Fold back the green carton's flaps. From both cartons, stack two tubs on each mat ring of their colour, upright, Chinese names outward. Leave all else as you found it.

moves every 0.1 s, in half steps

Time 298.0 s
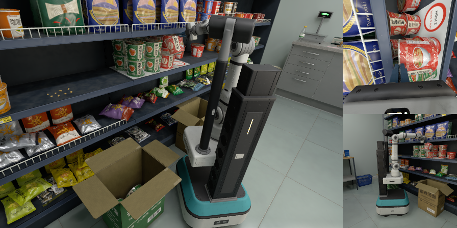C532 R522561622433536565526593475004e591547497

R527534476518500521500
R525536477517500520500
R523532481517500520500
R521524482517500517500
R511518492513500515500
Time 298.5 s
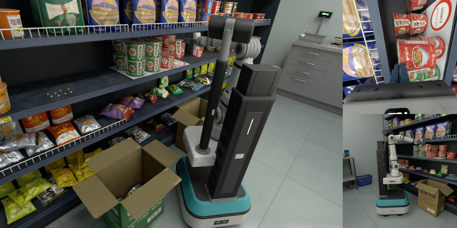C532 R528568616428512568508599492004e594548487

R499514506510498510500
R484508526506492505500
R472502543502484503500
R464500553501478502500
R463500554501474502500
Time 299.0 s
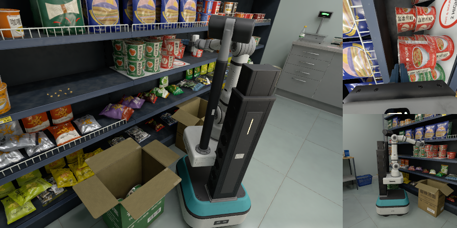C532 R524569623421504561503600497003e591547499

R463502554500472500500
R466502555501474502500
R471506548502478503500
R478508538504482505500
R487508522504490505500
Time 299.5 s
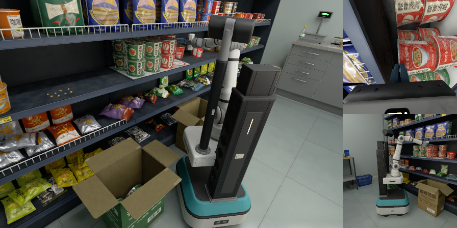C532 R516570636409502542502600499003e586550522

R495506511504496505500
R500504503
hold
hold
R500500500500502500513
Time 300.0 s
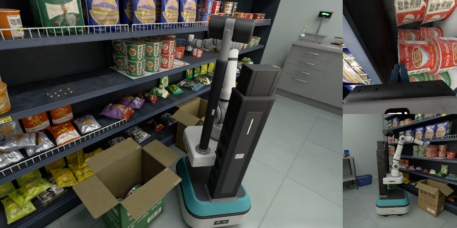C532 R515571637409499540499600500003e586551525

hold
hold
hold
hold
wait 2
R503500498
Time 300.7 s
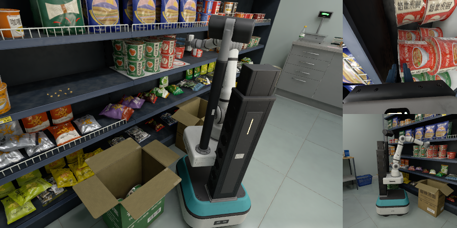C532 R515571637409499541499600500016e586551525

R512500493
R532502486499498498500
R550510481498498497506
R557538483490500490500
R553572491482500479500
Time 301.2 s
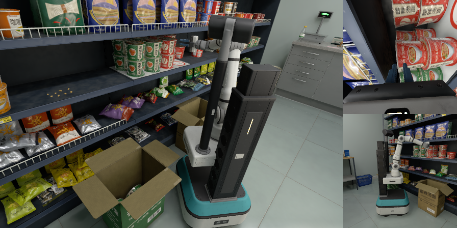C532 R524575634409504541503600497021e588550521

R545606504473500470500
R541628515468500464500
R543638521466502460500
R550636521468504459500
R558632522469506461500
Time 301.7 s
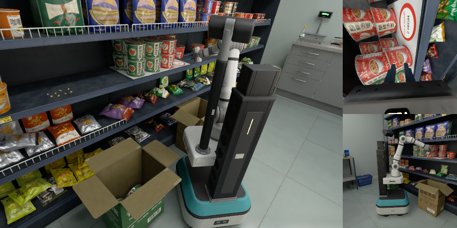C532 R536607637416542536533590471022e589552529

R562630524470506462500
R565626524473506463500
R569624524474506464500
R574620523477508465500
R578620525477508465500
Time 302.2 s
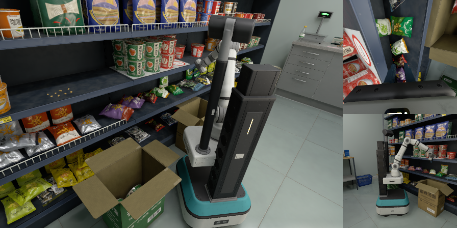C532 R554640644437573526556566449022e591558544

R579616524480508465500
R580616525481508467500
R578612522484508467500
R581612523484506467500
R583612522485506469500
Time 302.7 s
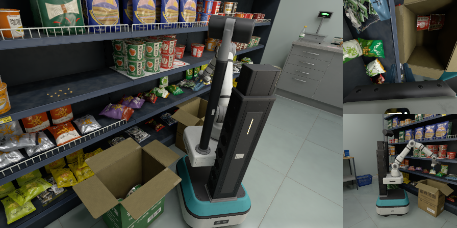C532 R575670650463592515567538436022e593569561

R583612522488506469500
R580612518488504469500
R579612517489504471500
R576614516490502473500
R569614514492502476500
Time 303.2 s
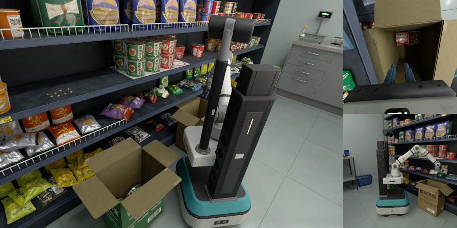C532 R596699655488599505571512431022e597586578

R549614509494502482500
R528614504496502488500
R511614502
R503616500
R500614500
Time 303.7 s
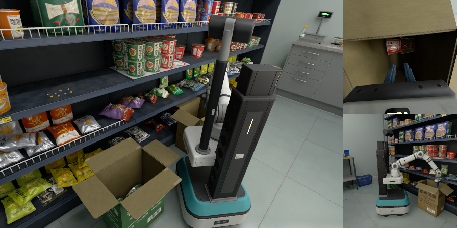C532 R603729657497600502571503430022e598606590

R499614498
R499614498
R499614498
R500614500
R500614500
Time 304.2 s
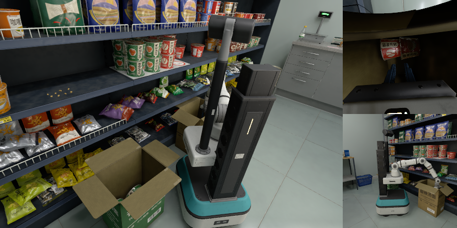C532 R603759657497600502571503430022e599629597

R499608498
R499598498
R500570500
R502542499
R500514500
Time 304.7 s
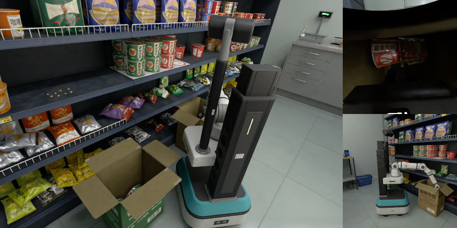C532 R603781657497600502571503430022e599649599

R500504500
hold
hold
R501512502499500498500
R502528503498500497500
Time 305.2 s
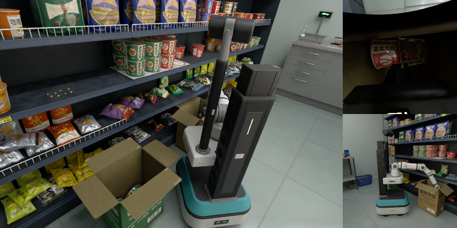C532 R603783657498600501571503430022e599650599

R502548503496500495500
R504558505
R502556503498500497500
R503544500
R500530500
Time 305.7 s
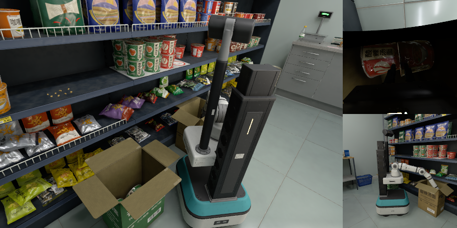C532 R604796657501600499571499430022e598666598

R500522500
R501514502
R499514498
R498514497501500502477
hold
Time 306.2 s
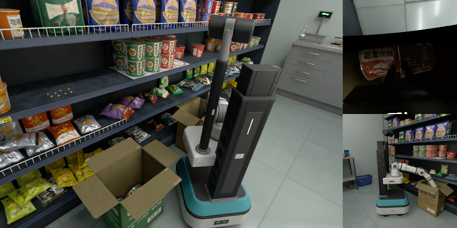C532 R604797658501600500571500430019e598669597

R499512496
hold
hold
hold
hold
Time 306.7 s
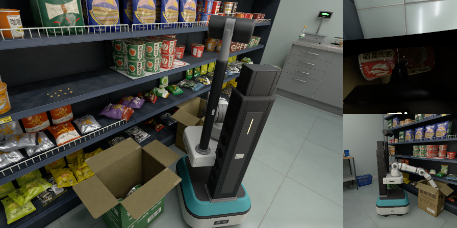C532 R604797658501600501571500430004e598669597

hold
hold
hold
R497514492
R497510492
R496500491
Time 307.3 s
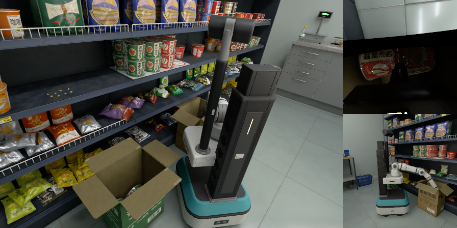C532 R604797659501600501571500430004e598668597

R497484492
R496458495
R500432503497500500500
R497418502
R496414501
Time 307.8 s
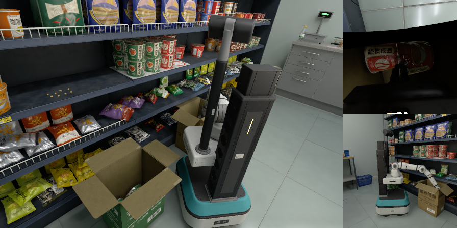C532 R604786658500600499571499430003e598655599

R496410501
R497410500
R496402501502500503500
R493394500506500505500
R491386501510500510500
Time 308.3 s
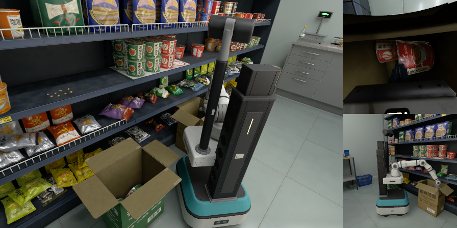C532 R602761658499600502571502430004e598631598

R490380503512500513500
R490376503513500515500
R488374501515500514500
R490374500513500515500
R490374500513500515500
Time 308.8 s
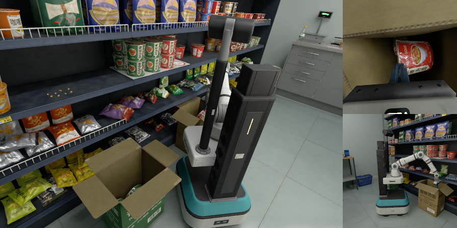C532 R599729658486598514570520431004e600602588

R488374501515500517500
R490374500516500515500
R496374498517500517500
R499374496516500518500
R506374488518500521500
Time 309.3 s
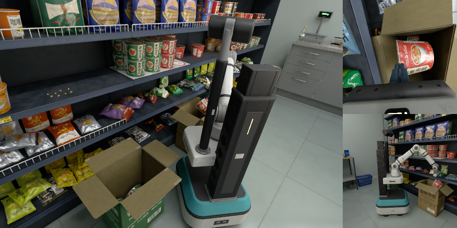C532 R597697657471592528565540435004e603581573

R513374483522500523500
R516372481524500522500
R513370481523502521500
R504372478519504516500
R490372475514504512500
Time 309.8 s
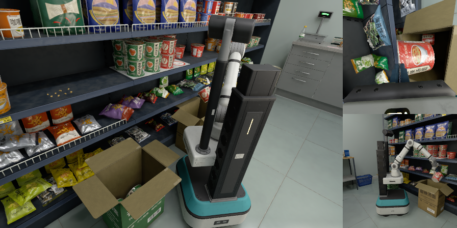C532 R600664652456578545555563445004e605564553

R473374473508506507500
R464376472505508504500
R456378470504510502500
R455378469504508502500
R450378469505506504500
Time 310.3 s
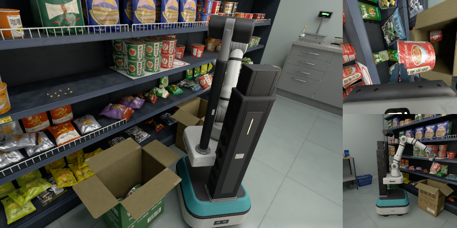C532 R591632644457574552548567444003e597552531

R450380472505506504500
R445380478506504505500
R441380484506502505500
R437382492506498505500
R432386502506494505500
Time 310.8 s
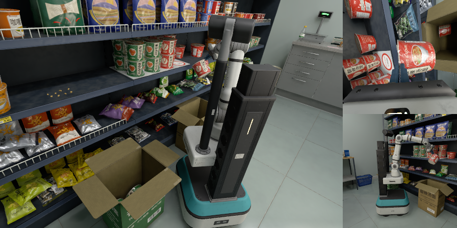C532 R576601639456570556544572446003e592548515

R425394520506490505500
R422406532505488506500
R428426537504486505500
R442446535504486505500
R460468527502490503500
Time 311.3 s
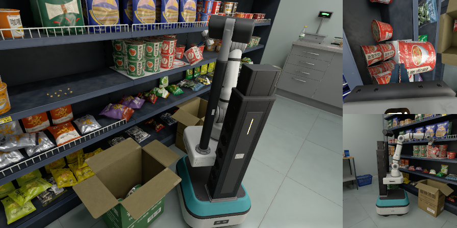C532 R558579646448566553547575453003e590550523

R476482515
hold
hold
hold
R490502510
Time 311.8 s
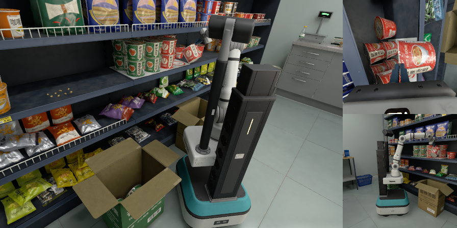C532 R555577648446566553547575454003e590551525

R477506522501498502500
R457514536504498505500
R442516542507500510500
R437520543511500512500
R447522539512500513500
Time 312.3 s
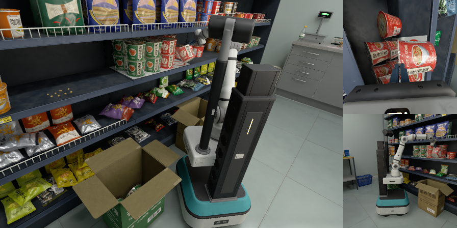C532 R543581657442561555544580458004e587553533

R466522528511500512500
R480522517509500509500
R493520508506500505500
R500518500504500505500
R507512490509500509500
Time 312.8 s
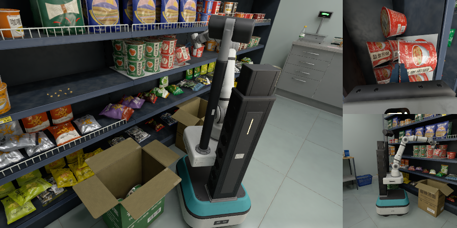C532 R538586661438552559538585464003e586554535

R514516482512500513500
R524522475516500518500
R529526472518498521500
R530532470519498523500
R529532472520500525500
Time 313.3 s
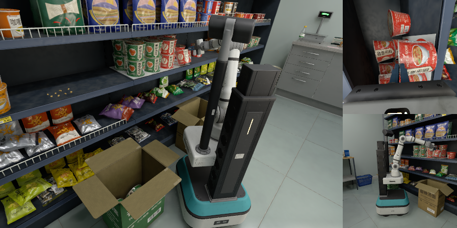C532 R545590655431530566522595479004e589551526

R527532473521500522500
R525530477520500520500
R516524488516500518500
R504518499512498513500
R487510519508490507500
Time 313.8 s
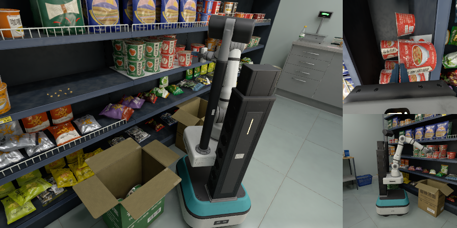C532 R550596650428506569504600495003e591551527

R477504536504482502500
R469500550501474502500
R469502552502472503500
R474506546504474505500
R480508537504480505500
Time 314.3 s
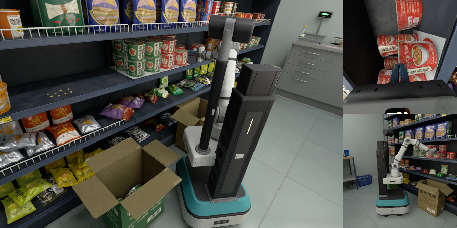C532 R543597662414503552502600498003e591559546

R489508523504488505500
R494508512504494505500
hold
hold
hold
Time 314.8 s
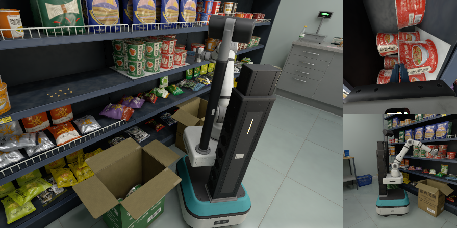C532 R542599665411499546499600500003e592563552

R500500500500502500513
hold
hold
hold
R502500499
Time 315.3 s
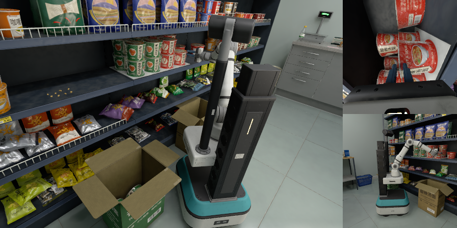C532 R542599665412499547499600500016e592562552

R506500495
R519496489
R537490480499498498500
R544504473492498493540
R538530465482496486540
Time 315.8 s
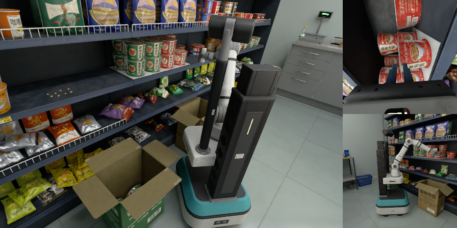C532 R549599660411504546503600497016e594560549

R523568464470494475540
R511608467458492466540
R509634471452494458540
R518644477453498455540
R530642483456500453540
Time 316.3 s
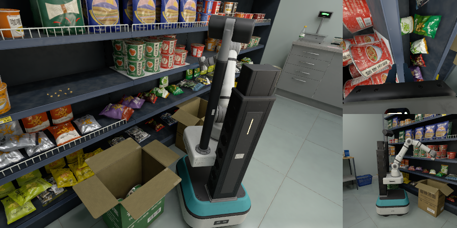C532 R554630653419548533534586461023e595561549

R539642489460502452540
R548636495465506452540
R557632500470508452540
R565630507473508453540
R568626515479508454540
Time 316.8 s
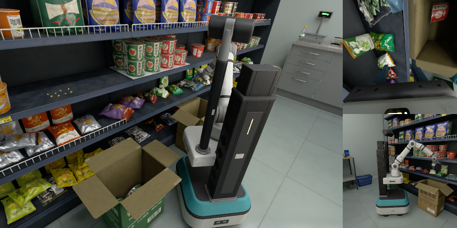C532 R568665653448584518560550438068e594568561

R567622521483508453540
R568620525487508455538
R568620532491508457500
R566618536495506459500
R559616536499504461500
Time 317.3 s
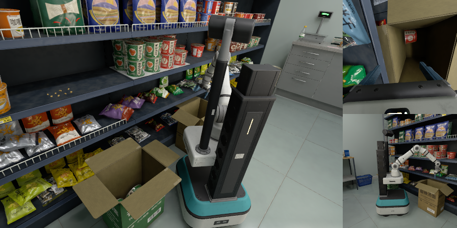C532 R585696661484598512569520431110e593584577

R549616533501502467500
R536616526502502476500
R521616515
R508614507501500494500
R501614502
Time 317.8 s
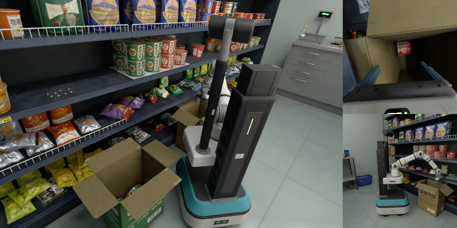C532 R592726666499599512571510430110e592603589

R499614498
R500612500
R500612500
R500612500
R499614498
